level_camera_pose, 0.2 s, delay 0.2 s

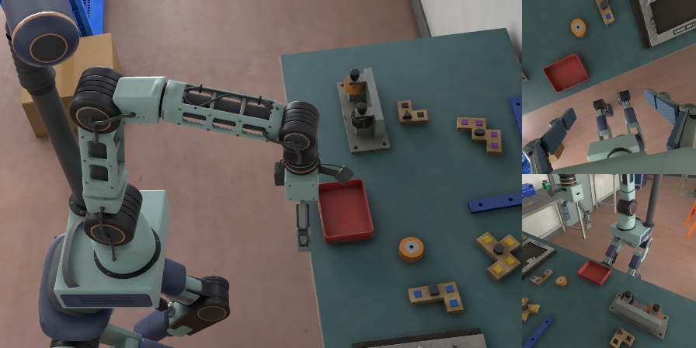R -19 1415 955, 0 100 0, -4 0 -100, 138. Base. Camera 2455, -6 80 60, 100 7 0
R495854489500600500496500400138 B500500500

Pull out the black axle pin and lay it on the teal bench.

B583526500
